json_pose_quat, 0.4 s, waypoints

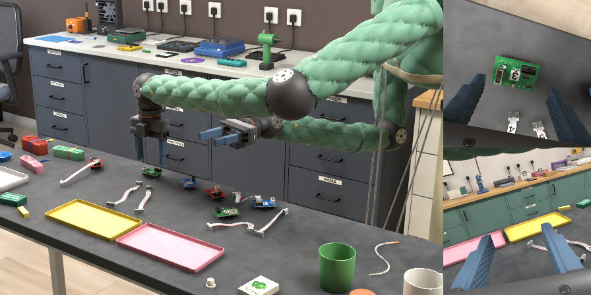R 706 99 959, 88 48 0, 48 -88 0, 56. L 859 -47 861, 0 0 -100, -75 66 0, 72. Camera 942 1724 1521, -15 -93 -34, -99 16 0
{"right": {"position": [0.706, 0.099, 0.959], "rotation": [0.173, -0.686, -0.175, -0.685], "gripper": 0.056}, "left": {"position": [0.859, -0.047, 0.861], "rotation": [0.001, -0.412, 0.911, -0.002], "gripper": 0.072}}

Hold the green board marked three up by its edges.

{"right": {"position": [0.705, 0.099, 0.959]}, "left": {"position": [0.859, -0.049, 0.861], "rotation": [0.002, -0.412, 0.911, -0.001]}}
